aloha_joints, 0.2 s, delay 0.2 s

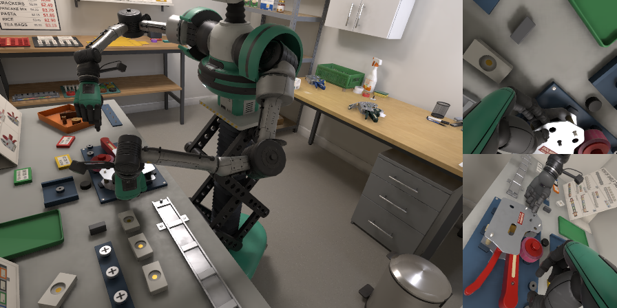R joints 97 55 -105 106 106 -44 -28, 464 -110 98, -1 1 -100, 33 94 1, 13, tips 15 27 124, 16 65 125, 6 44 73, -10 40 65, -21 39 59. L joints 32 34 -24 90 73 -96 106, 474 136 41, -15 -92 -35, -5 -35 94, 1, tips 15 -40 124, 24 -56 125, 7 -56 126, -10 -43 56, -22 -42 51. Torso joints 300. Base. Camera 632 815 537, -54 -67 -51, -81 58 10
[0.564, 0.591, -0.416, 1.564, 1.276, -1.676, 1.857, 0.01, 0.015, -0.040, 0.124, 0.024, -0.056, 0.125, 0.007, -0.056, 0.126, -0.010, -0.043, 0.056, -0.022, -0.042, 0.051, 1.693, 0.966, -1.827, 1.858, 1.844, -0.760, -0.495, 0.13, 0.015, 0.027, 0.124, 0.016, 0.065, 0.125, 0.006, 0.044, 0.073, -0.010, 0.040, 0.065, -0.021, 0.039, 0.059, 0.300, 0.000, 0.000, 0.000]

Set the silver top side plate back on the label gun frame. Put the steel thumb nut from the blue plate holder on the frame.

[0.579, 0.630, -0.386, 1.548, 1.306, -1.713, 1.829, 0.15, 0.015, -0.033, 0.124, 0.024, -0.062, 0.126, 0.007, -0.061, 0.125, -0.010, -0.040, 0.060, -0.021, -0.040, 0.057, 1.737, 0.988, -1.983, 1.872, 1.466, -0.587, 0.086, 0.18, 0.015, 0.024, 0.124, 0.015, 0.069, 0.125, 0.006, 0.044, 0.075, -0.010, 0.040, 0.067, -0.021, 0.039, 0.060, 0.299, 0.000, 0.000, 0.000]
